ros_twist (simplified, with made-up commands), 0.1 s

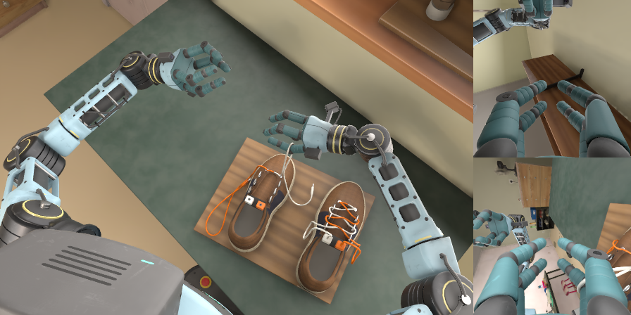R 503 22 257, -11 93 -35, 0 -36 -93, 16, tips 19 -16 131, 19 16 131, -19 16 131, -19 -16 131. L 509 156 402, 16 -91 38, 98 18 0, 15, tips 19 16 131, 19 -16 131, -19 -16 131, -19 16 131. Base. Camera 149 -127 1025, 31 23 -92, 48 -88 -6

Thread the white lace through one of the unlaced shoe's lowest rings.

right_twist: {linear: {x: 0.002, y: 0.024, z: 0.132}, angular: {x: -0.04, y: -0.06, z: -0.09}}
right_gripper: {position: 0.016}
right_thumb: {thumb_x: 0.000, thumb_y: 0.000, thumb_z: 0.000}
right_index: {index_x: 0.000, index_y: 0.000, index_z: 0.000}
right_middle: {middle_x: 0.000, middle_y: 0.000, middle_z: 0.000}
right_ring: {ring_x: 0.000, ring_y: 0.000, ring_z: 0.000}
left_twist: {linear: {x: 0.000, y: 0.000, z: 0.000}, angular: {x: 0.00, y: 0.00, z: 0.00}}
left_gripper: {position: 0.015}
left_thumb: {thumb_x: 0.000, thumb_y: 0.000, thumb_z: 0.000}
left_index: {index_x: 0.000, index_y: 0.000, index_z: 0.000}
left_middle: {middle_x: 0.000, middle_y: 0.000, middle_z: 0.000}
left_ring: {ring_x: 0.000, ring_y: 0.000, ring_z: 0.000}
cmd_vel: {linear: {x: 0.000, y: 0.000}, angular: {z: 0.00}}
